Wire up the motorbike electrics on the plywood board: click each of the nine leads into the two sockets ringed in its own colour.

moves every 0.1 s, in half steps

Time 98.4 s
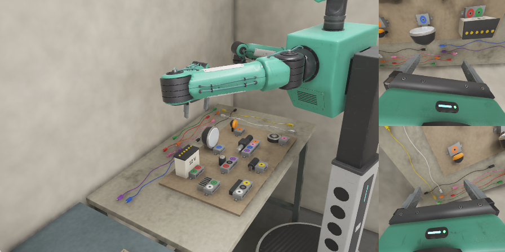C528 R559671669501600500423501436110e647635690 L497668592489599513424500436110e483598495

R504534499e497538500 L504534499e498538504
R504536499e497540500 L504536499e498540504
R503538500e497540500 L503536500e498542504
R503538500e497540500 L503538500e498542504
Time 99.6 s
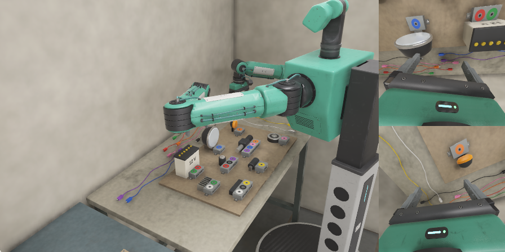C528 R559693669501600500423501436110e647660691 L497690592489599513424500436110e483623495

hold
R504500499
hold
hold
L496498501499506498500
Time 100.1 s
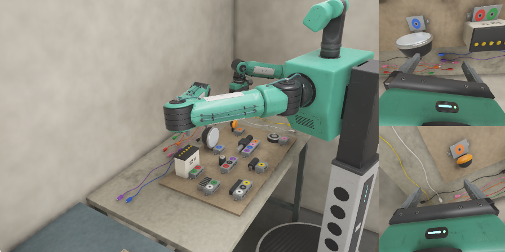C528 R559693669501600500423501436110e647660691 L497690592489599513424500436110e483623495

L485496504495514497500
L475492507491522495500
L466490512489528493500
L460492514487532493500
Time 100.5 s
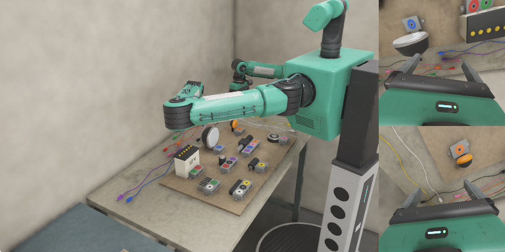C528 R559693669501600500423501436110e647660691 L493690593494599510416500445110e483622497

L459492512485534494500
L459492512485534494500
L459492512485534494500
L460494514483534495500
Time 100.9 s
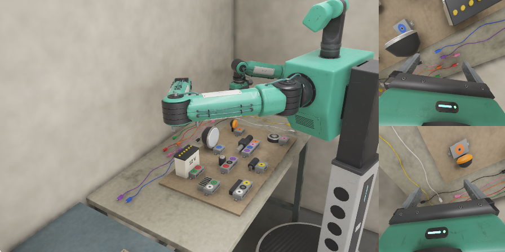C528 R559693669501600500423501436110e647660691 L482688597501600498404500471110e481622505

L463494517482534497500e492488563
L467496519480532498500
L468498521479532499500
L471502521477530500500
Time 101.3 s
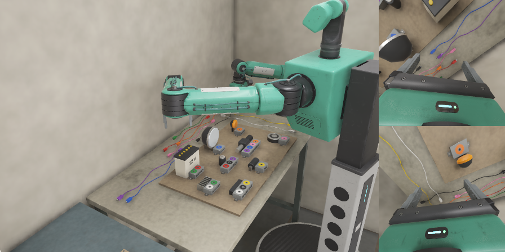C528 R559693669501600500423501436110e647660691 L474688601501599483400500495110e480620518

L473504521476530502460
L476508524476530502460
L480510526475528504460
L484512528474526506500
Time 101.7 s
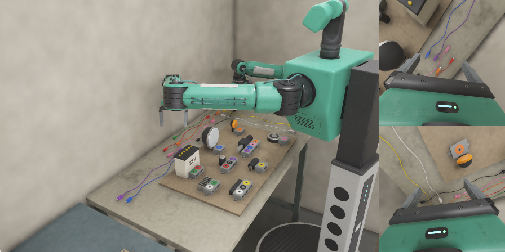C528 R559693669501600500423501436110e647660691 L468690605496595468401501515110e481620534

L485514530472526507500
L487516531472526510460
L491520533473526511472
L492524532473524511500e527512591
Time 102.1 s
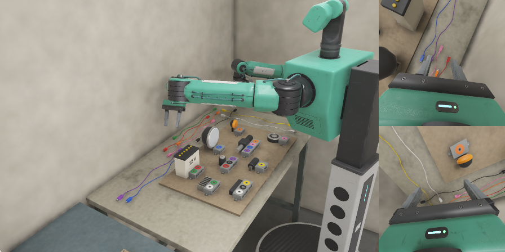C528 R559693669501600500423501436110e647660691 L465694613481584450407500536050e484621551

L491528530472524512500
L490540529473524514500
L487556526474524516500
L486566514480520513500
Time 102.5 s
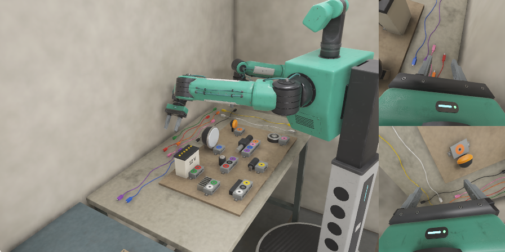C528 R560693669501600500423501436110e647660691 L463701619466572440413500550050e492627568

L487572503488514510500
L489564493
L494546489498502501500e514530517
L498524491
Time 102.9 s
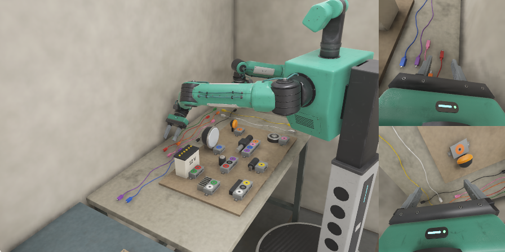C528 R560693669501600500423501436110e647660691 L459717619457564437418500557050e495636573

hold
hold
L502498499
hold
hold
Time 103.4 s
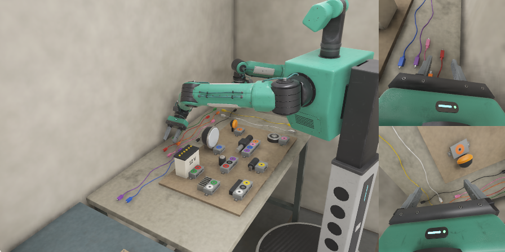C528 R560693669501600500423501436110e647660691 L459718619456564437418500557050e496636574

L495502491500500500470
L489508480
L481516469500498500500
L477520465
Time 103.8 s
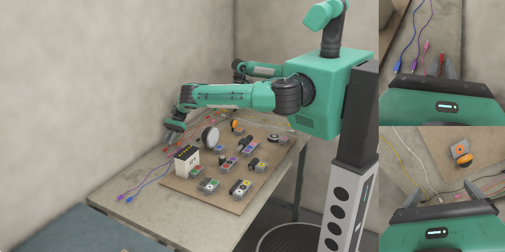C528 R560693669501600500423501436110e647660691 L456721615457564436417500556020e494637571

L481526469
L487528477
L493524488501498502500
L499518496
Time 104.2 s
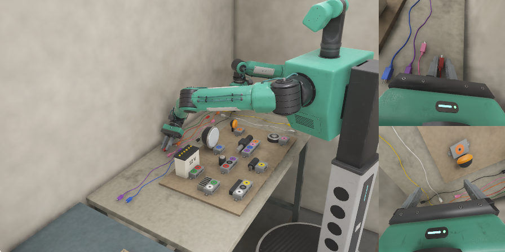C528 R560693669501600500423501436110e647660691 L453726611457564436417500555020e494640569

L503508500500500500500
hold
hold
L503502500
L502500499502500499480
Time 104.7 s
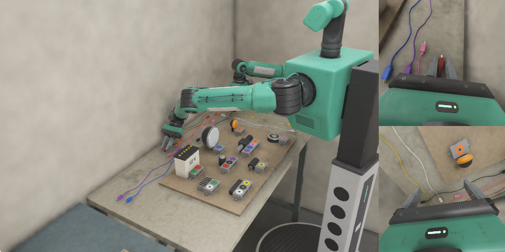C528 R560693669501600500423501436110e647660691 L453726611457563436417500555020e494641570

L502498499
hold
hold
hold
hold
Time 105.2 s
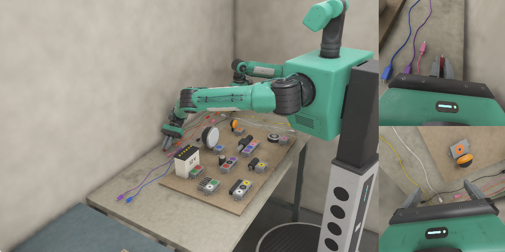C528 R560693669501600500423501436110e647660691 L453726611457564436417500555011e494641569

R502498499500500500460 L508476507502500499500
R502498499498500501460e502488506 L514450514503500498500
R503498498498500501460 L522426524507500497500e492454499
R504498499501500502460 L531414532511500494500e493446503
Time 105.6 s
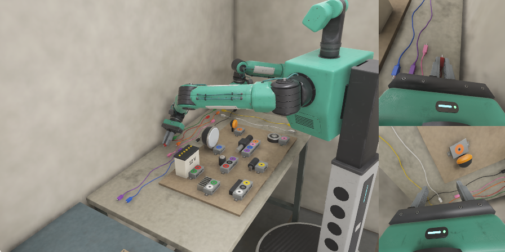C528 R559693669500600499423500436074e647658692 L455720613458566437417500556011e492635568

R504498499500500500460 L537406542514502492500
R503498500500500500476 L539406546517502489500
L542408549518500488500
L542410549517500486500
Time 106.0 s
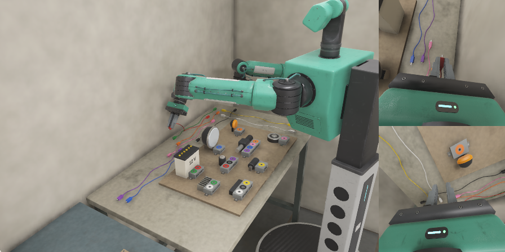C528 R560693669500600500423500436022e647658692 L463698624463576447418499557011e490623566

L543410550520500487500e504456505
L546410551522502485500e505454506
L546408551522502485500
L546410551522502485500
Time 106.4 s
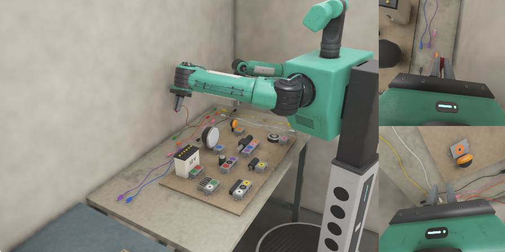C528 R560693669500600500423500436022e647659692 L472681634470586458418500557011e491613565

L544410552522500485500
L547412552520500487500
R504496505505500503500e508490507 L548410551520502487500e515466519
R510494512510498510500e520482512 L553408550522502485500e517464518
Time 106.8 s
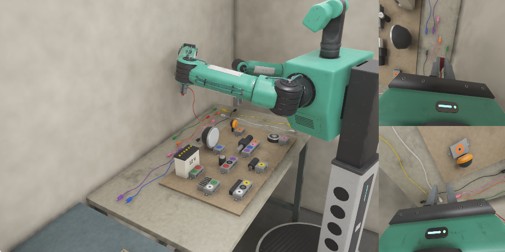C528 R560693670500600501423500436022e648658692 L483660646481595474419500558011e493606567

R515490519515496516500e534484517 L555408546522502485500e515466519
R519490523519494518500 L558410543520502487500
R520488528522494521500 L560412539518502488500
R521488529523494523500 L561412538518502488500
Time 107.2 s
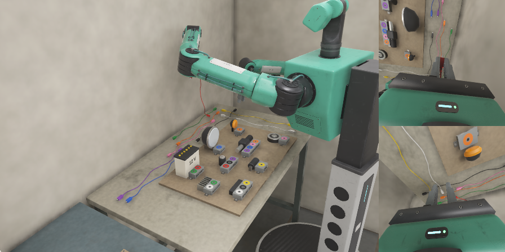C528 R563691675487598515426500433022e657655695 L495640656491599489420499559011e496598570

R521488529523494523500 L566414534517502486500
R521486529523494523500 L569412532517502486500e523468520
R521486529523494523500 L571414528516502488500e525464518
R521486529523492523500 L572414527517504489500
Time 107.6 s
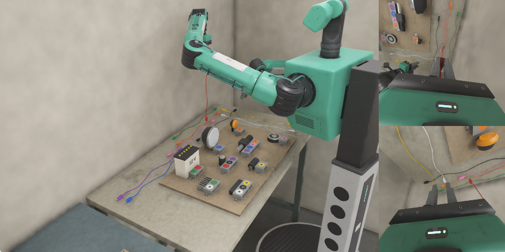C528 R568689682470590530429500429022e669654697 L509622663501600501420500561011e500591573

R521488529522492524500 L576416524517504489500
R520488528522494524500 L577418523516502488500
R520486528522494524500 L577420520514502489500
R518486526520494525500 L578420517514502489500e532466521
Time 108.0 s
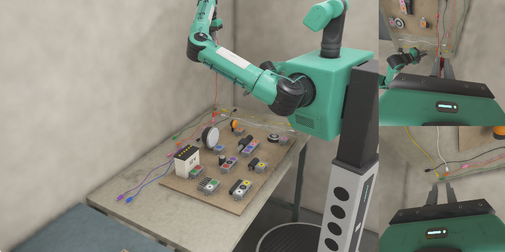C528 R572687688454578542433500426022e684654697 L526604668509599512422500562011e506585577

R517488522517494522500 L571426512512502490500
R514490517514496517500 L562434510511502491500
R510492512510496512500 L545454508508502494500
R506494508507498509500 L528470506505502496500
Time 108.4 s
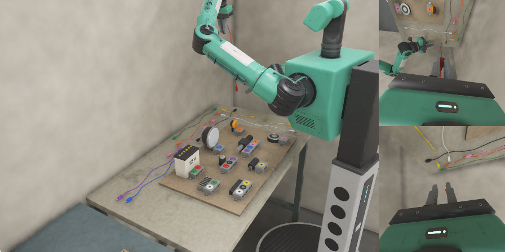C528 R575685692442566548436500423022e694654695 L539591671516597519423500564011e511579580

R502496503 L513486500503500498500
L505494496
hold
hold
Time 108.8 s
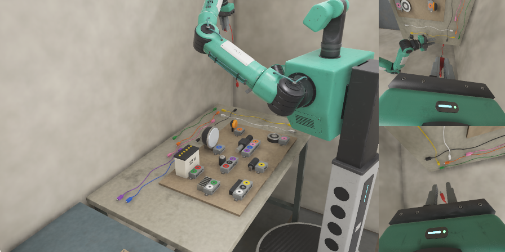C528 R576684693441564549436500423022e696654695 L541589672517596520423500564011e512578580

hold
hold
L498498494
R501496494
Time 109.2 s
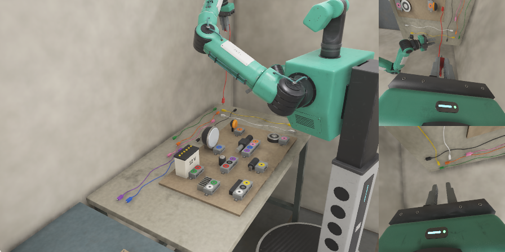C528 R576684693441564549436500423022e696654695 L541589672517597520423500564011e512578580

L498500494
hold
hold
hold
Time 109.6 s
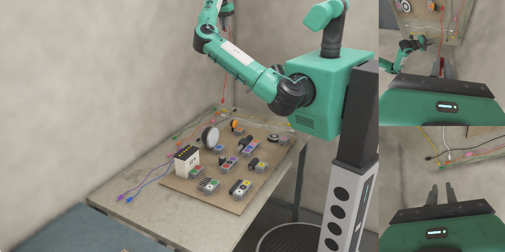C528 R576684693441564549436500423022e696654695 L540589671517596520423500564011e512579580

hold
hold
hold
hold
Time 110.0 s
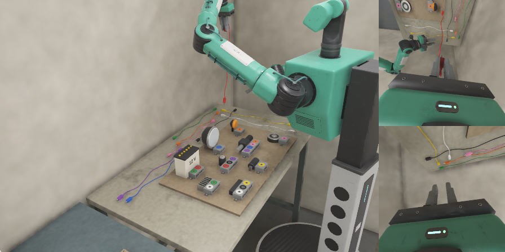C528 R576684693441564549436500423022e696654695 L540589671517596520423500564011e512579580

hold
hold
hold
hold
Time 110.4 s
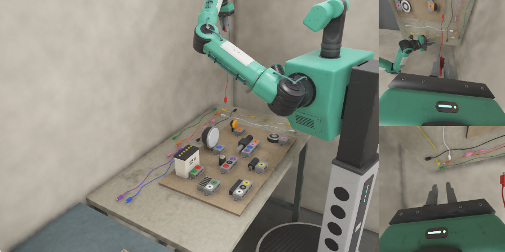C528 R576684693441564549436500423022e696654695 L540589672517596520423500564011e512579580

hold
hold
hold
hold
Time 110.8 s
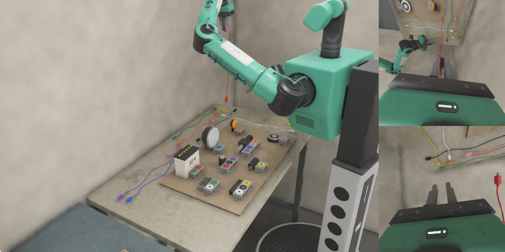C528 R576684693441564549436500423022e696654695 L540589672517596520423500564011e512579580

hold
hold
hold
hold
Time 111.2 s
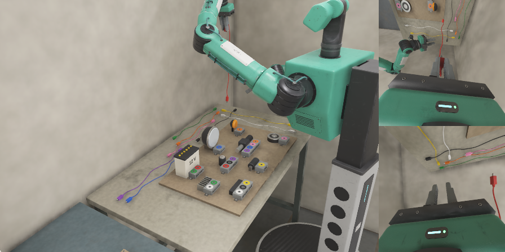C528 R576684693441564549436500423022e696654695 L540589672517596520423500564011e512579580

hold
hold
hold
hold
